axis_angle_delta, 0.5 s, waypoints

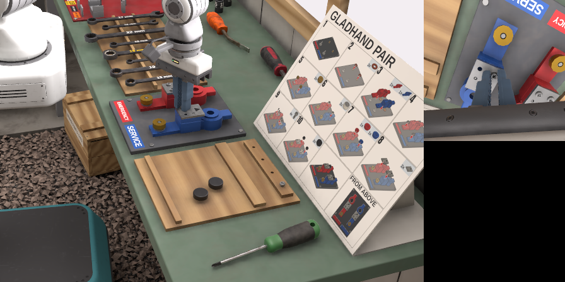R 406 -312 66, 1 0 -100, -62 78 0, 9. Base. Camera 193 -1447 775, 20 80 -57, 98 -20 5

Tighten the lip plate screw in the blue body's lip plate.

position: -0.1 0.0 0.0; rotation: 0.01 -0.01 -1.00 30.8; gripper: 0.0
base: 0.0 0.0 0.0
